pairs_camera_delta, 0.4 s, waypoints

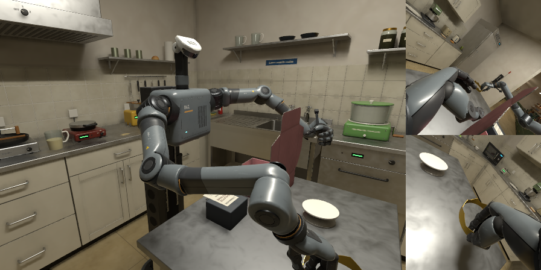R 231 308 471, 1 96 26, 100 -3 6, 0, tips 17 36 123, 24 54 125, 6 52 124, -13 52 121. L 512 0 965, -87 22 -44, -48 -23 84, 47, tips 17 -15 124, 26 -78 125, 6 -79 125, -15 -79 121. Base. Camera 512, -1 -97 -26

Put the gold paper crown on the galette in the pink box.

R: position x=-114 y=-70 z=+81 rotation rx=-0.4 ry=-21.1 rz=-6.0 thumb thumb_x=+1 thumb_y=+10 thumb_z=-3 index index_x=-1 index_y=-8 index_z=-3 middle middle_x=+0 middle_y=+0 middle_z=-1 ring ring_x=+0 ring_y=-2 ring_z=-1 | L: position x=+0 y=+0 z=+0 rotation rx=-0.1 ry=+0.0 rz=-0.2 grip=-1 thumb thumb_x=+0 thumb_y=+0 thumb_z=+0 index index_x=+0 index_y=+1 index_z=+0 middle middle_x=+0 middle_y=+0 middle_z=+0 ring ring_x=+0 ring_y=+0 ring_z=+0 | base forward=+0 left=+0 turn_left=+0.0
